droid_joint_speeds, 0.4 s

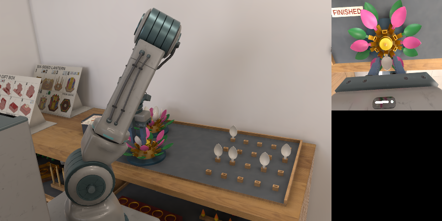R joints 40 32 75 126 -45 51 -122, 433 130 97, 7 -1 -100, 6 -100 2, 37. Torso joints 462. Base. Camera -364 -496 568, 80 50 -33, 51 -86 -5

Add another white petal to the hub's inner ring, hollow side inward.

[0.12, -0.06, 0.15, -0.05, 0.13, 0.10, -0.09, 0.67, 0.000, 0.000, 0.000, 0.000]
